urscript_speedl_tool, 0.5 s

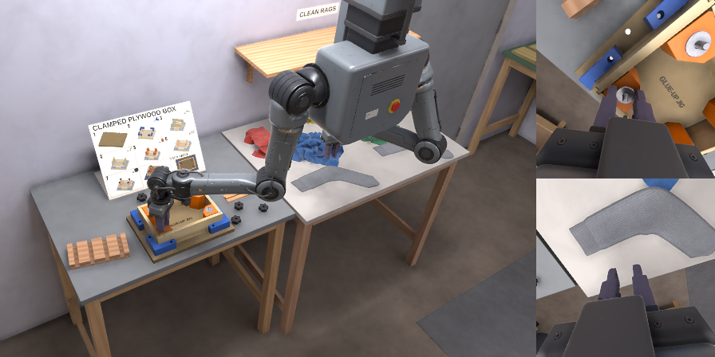R 361 1253 1667, 0 100 0, 92 0 39, 22. L -260 1323 1284, 0 100 0, 29 0 96, 27. Base. Camera 1420, 5 64 76, 100 -8 0

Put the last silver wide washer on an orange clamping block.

speedl(in_tool([0.000, 0.000, 0.000, 0.00, 0.00, 0.00]), a=5) # right
rq_move(195) # right
speedl(in_tool([-0.001, -0.001, 0.002, 0.00, 0.00, 0.00]), a=5) # left
rq_move(145) # left
set_base([0.000, 0.000, 0.000])
